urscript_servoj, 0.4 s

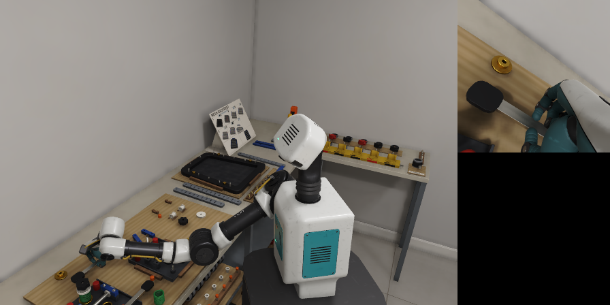R joints 52 -3 54 -28 -75 45, 682 -268 849, 0 0 -100, 74 -67 0, 4, tips 18 32 107, 19 59 109, 7 44 68, -10 40 59, -21 39 54. Torso joints 300. Base. Camera 338 784 1773, -12 -90 -42, -99 12 2
servoj([0.9013, -0.0552, 0.9444, -0.4867, -1.3039, 0.7781])
rq_move(244)
set_thumb([0.018, 0.032, 0.107])
set_index([0.019, 0.059, 0.109])
set_middle([0.007, 0.044, 0.068])
set_ring([-0.010, 0.040, 0.059])
set_little([-0.021, 0.039, 0.054])
set_torso([0.300])
set_base([0.000, 0.000, 0.0000])

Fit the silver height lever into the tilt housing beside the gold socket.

servoj([0.9296, -0.0350, 0.9790, -0.5850, -1.5102, 1.0215])
rq_move(255)
set_thumb([0.018, 0.037, 0.104])
set_index([0.020, 0.052, 0.105])
set_middle([0.007, 0.044, 0.064])
set_ring([-0.010, 0.041, 0.057])
set_little([-0.021, 0.040, 0.052])
set_base([0.000, 0.000, -0.0003])
